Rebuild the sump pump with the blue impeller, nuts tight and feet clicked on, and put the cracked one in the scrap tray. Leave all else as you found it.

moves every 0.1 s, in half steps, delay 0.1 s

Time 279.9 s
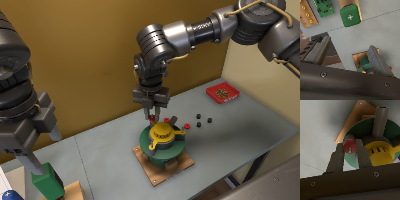C540 R497622367500600500592500461024e558537365 L441587310500600500503500600074e422516250

R500500500500468500500e500500500
hold
hold
hold
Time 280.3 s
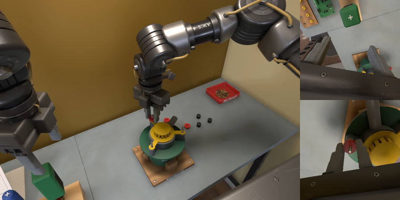C540 R497622367500600500586500448024e558537365 L441587310500600500503500600074e422516250

hold
R500500500500498500515
hold
hold
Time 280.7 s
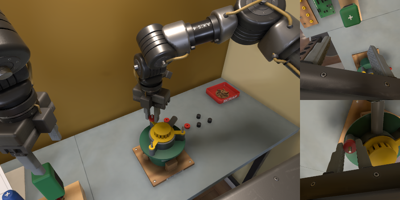C540 R496622367500600500589500455029e558537365 L441588310500600500503500600074e422516250

hold
R500488500
R500456500
R503430506500492500500e512450475
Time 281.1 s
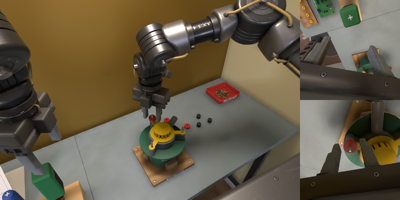C540 R496620367500600500590500455038e558537365 L441588310500600500503500600074e422516250

R510420526500472500500e518440469
R520436550500446500500
R527466575500416500500
R532496589500396500500
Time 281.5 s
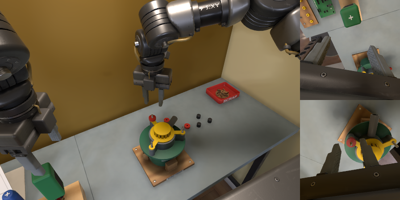C540 R499607373500600500598500479038e560527360 L441588309500600500503500600074e422516250

R533518592500386500500
R531534584502386501500
R527554570502386501500e508528530
R521574556502388501500e507552545
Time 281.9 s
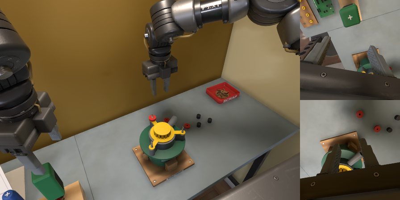C540 R505611390500600500586500552038e563526361 L441588310500600500503500600074e422516250

R512594539500398500500e502568549
R507606525500408500500e498570545
R504610509500418500500e494574540
R502602501502430501500e496566532
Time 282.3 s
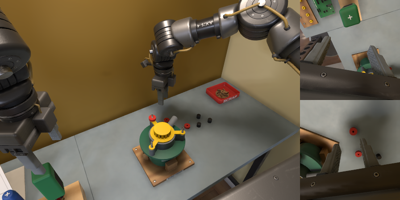C540 R508629398500600499534500594038e564538370 L441588310500600500503500600074e422516250

R501586498502444501500e495558525
R500560500502460501500e496544516
R500532500
R500508500500494500500
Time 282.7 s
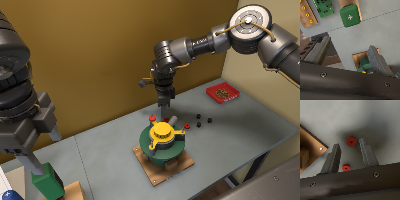C540 R508645397500600500499500600038e563550375 L441588310500600500503500600074e422516250

hold
hold
R513526501
R525554500
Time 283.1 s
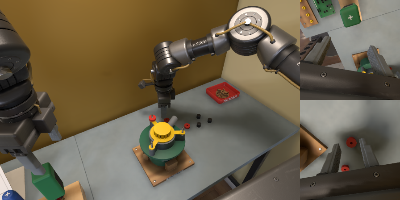C540 R508645397500600500499500600038e563551375 L441587310500600500503500600074e422517250

R525566500
R512554500e512544520
R503530499e507532513
R501512498e505516507
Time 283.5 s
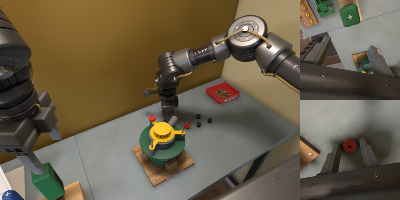C540 R511657397500600500499500600038e565557379 L441587310500600500503500600074e422516250

hold
hold
hold
R500500500500500500462
hold
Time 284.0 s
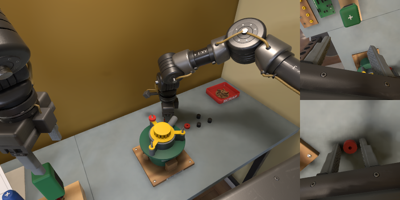C540 R512657397500600500499500600038e565559380 L441588310500600500503500600074e422516250

hold
hold
hold
hold
R500480500500496500500
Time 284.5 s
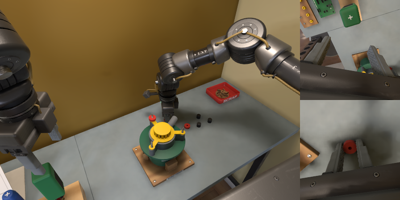C540 R512657397500600500499500600025e565559380 L441588310500600500503500600074e422516250

R500446500500492500500
R500410500500478500500
R501392498500462500500
R501384498500450500500
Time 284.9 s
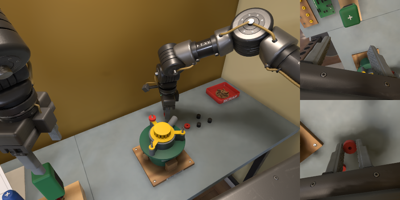C540 R511646397500600500489500599025e567553379 L441588310500600500503500600074e422516250

R502382501500444500500
R502384497500440500500
R502384488500434500500
R507396467500424500500
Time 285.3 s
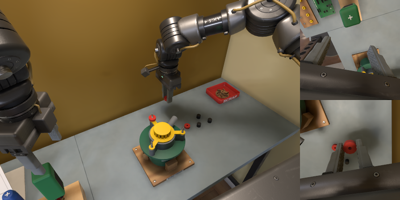C540 R512623397499600500452499588025e569536372 L441588310500600500503500600074e422516250

R513410441500410500500
R520438415501402498500
R523466398501400498500
R524488387498400499500
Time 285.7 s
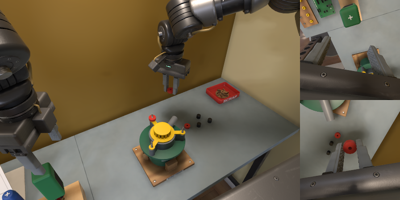C540 R514607384500600501410499543025e574520363 L441588310500600500503500600074e422516250

R523498386498404499500
R525504386498406499500
R524510387498408499500
R520524408498426499500e500482475
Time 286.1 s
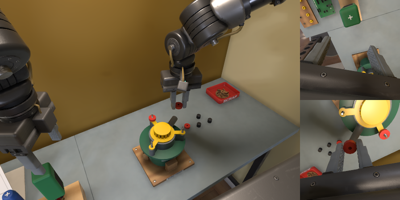C540 R519606362500600501402500479025e579511356 L441588310500600500503500600074e422516250

R511544444498456499500
R504546477500482500500
R500528496
hold
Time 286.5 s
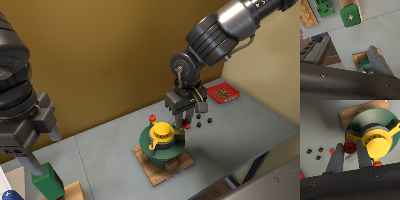C540 R521613352500600501412500453025e577510353 L441588310500600500503500600074e422516250

hold
R501498498500500500500
R500500500
R499504502
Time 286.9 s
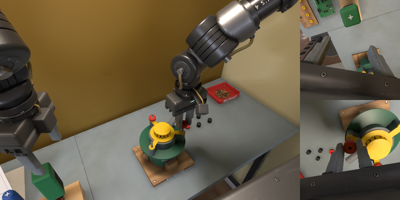C540 R521614352500600500412500453025e577510354 L441587310500600500503500600074e422516250

R499508502
R500510500
R500512500
R502512501
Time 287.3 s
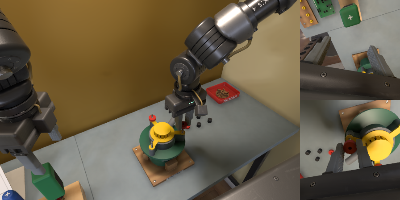C540 R521615352500600500412500453025e577511354 L441588310500600500503500600074e422516250

R500512500
R500512500
R500512500
R500512500
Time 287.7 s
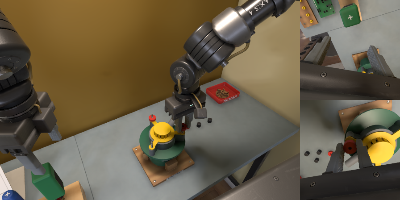C540 R521618352500600500412500453025e575512355 L441588310500600500503500600074e422516250

R500512500
R500512500
R502512501
hold
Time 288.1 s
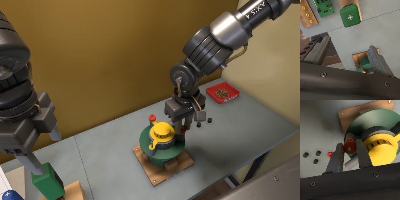C540 R521620352500600500412500453025e574514356 L441588310500600500503500600074e422516250

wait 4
R502502501
hold
hold
R502502501500548500500
R502502501500596500500e504510514
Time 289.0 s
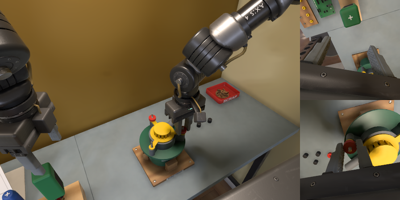C540 R521621352500600500412500453025e574514357 L441588310500600500503500600074e422516250

R502502501499626502500
R502502501499628502500
R502502501500630500500e503516520
R502502501499630502500
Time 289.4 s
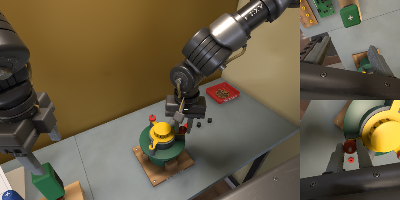C540 R521621352500600500403500523025e575517360 L441588310500600500503500600074e422516250

R502502501499630502500
R502502501500630500500e503516515
R502502501500628500500
R502502501500630500500
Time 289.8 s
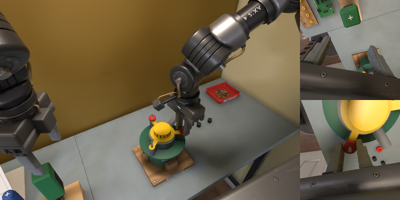C540 R521621352500600500454500589025e576520363 L441588310500600500503500600074e422516250

R502502501500628500500e500516516
R502502501500630500500
R502502501500630500500
R502502501500630500500e501516514
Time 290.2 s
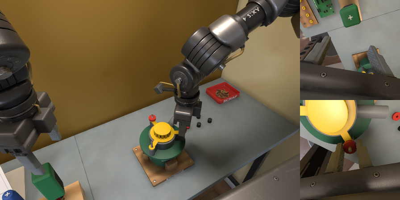C540 R521621352500600500539500592025e576523366 L441587310500600500503500600074e422516250

R502502501500630500500
R502502501500630500500
R502504501500628500500e500516512
R502504501500630500500
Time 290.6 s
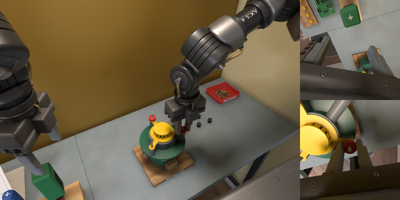C540 R521621352500600500596500530025e576526369 L441588310500600500503500600074e422516250

R502504501500628500500
R502504501499628502500e501518514
R502504501499628502500
R502504501500630500500
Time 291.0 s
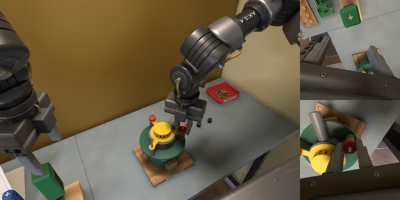C540 R521621352500600500584500446025e576529371 L441588310500600500503500600074e422516250

R502504501500630500500
R502504501500630500500e500518512
R502504501500630500500
R502504501500620500500
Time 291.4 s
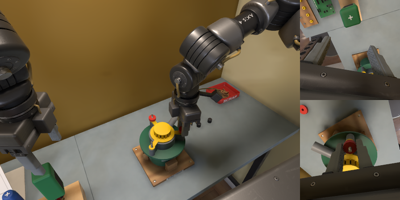C540 R521621352500600500513500401025e576533374 L441588310500600500503500600074e422516250

R502504501500580500500e501510507
R502504501500536500500
hold
hold
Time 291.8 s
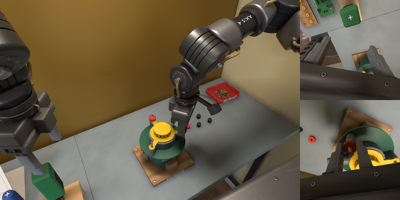C540 R521621352500600500457500410025e576534375 L441587310500600500503500600074e422516250

R500500500
hold
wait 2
R502502501500452500510
R502502501500404500506
